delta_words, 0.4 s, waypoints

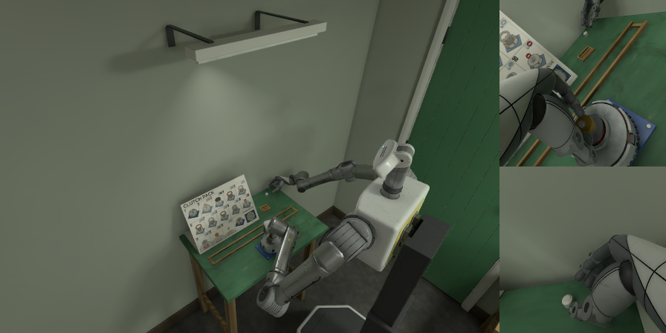R 131 1344 1508, -71 60 -36, -44 1 90, 32, tips 15 27 134, 26 75 135, 7 75 135, -11 44 71. L 107 1287 1058, -1 100 -1, 26 -1 -97, 15, tips 16 -28 122, 18 -69 124, 7 -48 70, -11 -45 62. Camera 1377, -1 61 80, 100 1 0

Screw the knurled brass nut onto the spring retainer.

R right 0 tipaway 0t500500500i500500500m500500500r500500500 L right 1 down 1 cw 41 close 15t500496499i501504498m500501500r500500500
